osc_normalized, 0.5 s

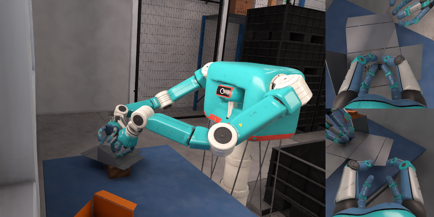R 631 -152 54, 46 78 -43, 46 -62 -63, 44, tips 0 -28 123, 28 0 123, 0 30 123, -28 0 123. L 597 -4 73, 31 -48 -82, -27 -87 41, 16, tips 0 15 123, 15 0 123, 0 -15 123, -15 0 123. Base. Camera 771 946 500, -34 -91 -24, -94 33 7

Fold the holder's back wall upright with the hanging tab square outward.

[0.114, 0.119, -0.014, 0.000, 0.000, 0.000, 0.55, 0.000, 0.048, 0.000, -0.043, 0.000, 0.000, 0.000, -0.034, 0.000, 0.043, 0.000, 0.000, -0.008, 0.002, -0.128, 0.000, 0.000, 0.000, 0.74, 0.000, 0.000, 0.000, 0.000, 0.000, 0.000, 0.000, 0.000, 0.000, 0.000, 0.000, 0.000, 0.000, 0.000, 0.000]
